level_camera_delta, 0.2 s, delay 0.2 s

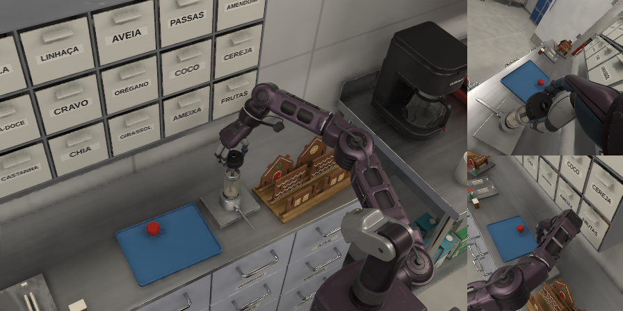R 67 1106 1014, 1 100 0, -85 1 -53, 47, tips 13 9 105, 20 69 105, 5 68 105, -9 35 48, -18 34 44. Base. Camera 1322, 5 73 68, 100 -6 0

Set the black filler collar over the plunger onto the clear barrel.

R500510500500500500485t502523496i499488499m501488498r500500500l500500500
